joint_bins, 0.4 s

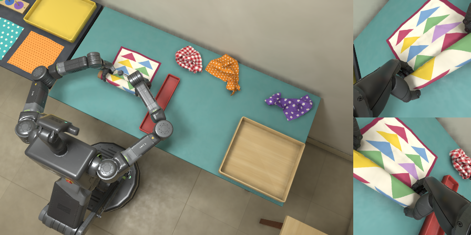R joints 90 28 -77 87 71 -91 55, 547 -105 33, -42 -1 -91, 91 1 -42, 49, tips 15 15 124, 21 79 125, 4 79 126, -13 78 122, -28 75 109. L joints 84 28 -68 87 66 -97 54, 546 112 34, -42 -1 -91, -91 -1 42, 49, tips 16 -15 124, 21 -79 125, 4 -79 125, -13 -79 122, -28 -75 110. Torso joints 185. Base. Camera 71 -559 1626, 25 11 -96, 43 -90 1

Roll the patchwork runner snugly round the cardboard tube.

128 124 129 117 135 123 123 91 128 128 128 128 128 128 128 128 128 128 128 128 128 128 128 130 124 128 117 133 124 122 90 128 128 128 128 128 128 128 128 128 128 128 128 128 128 128 128 128 128 128
